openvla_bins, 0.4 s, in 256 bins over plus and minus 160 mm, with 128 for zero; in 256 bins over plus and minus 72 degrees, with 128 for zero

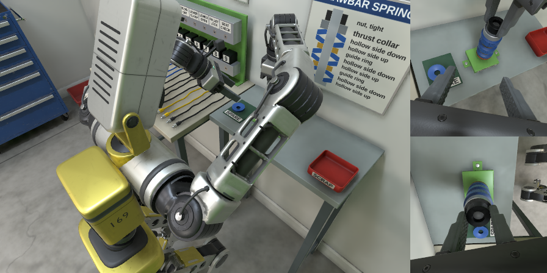R 217 -143 829, 7 69 72, -61 60 -51, 33. L 89 -146 826, 75 38 54, 13 71 -69, 68. Base. Camera 676, -7 -69 -72

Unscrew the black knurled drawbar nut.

128 128 128 122 66 63 53 128 128 128 128 128 128 158 128 128 128
